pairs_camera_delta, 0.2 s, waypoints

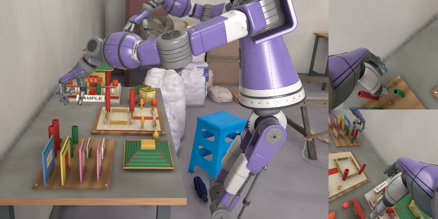R -127 -340 1665, -6 94 33, -82 14 -55, 96, tips 15 -12 123, 21 106 124, 4 106 125, -13 107 122. L -328 -31 1241, -5 94 33, 100 7 -5, 32, tips 15 -23 125, 24 -70 125, 7 -70 125, -10 -40 66. Base. Camera 1346, 5 -94 -33

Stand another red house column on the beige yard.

R: thumb thumb_x=+0 thumb_y=+0 thumb_z=+0 index index_x=+0 index_y=+0 index_z=+0 middle middle_x=+0 middle_y=+0 middle_z=+0 ring ring_x=+0 ring_y=+0 ring_z=+0 | L: position x=-29 y=+20 z=-46 rotation rx=+0.3 ry=-5.6 rz=-1.7 grip=+1 thumb thumb_x=+0 thumb_y=+0 thumb_z=+0 index index_x=+0 index_y=+0 index_z=+0 middle middle_x=+0 middle_y=+0 middle_z=+0 ring ring_x=+0 ring_y=+0 ring_z=+0 | base forward=+0 left=+0 turn_left=+0.0
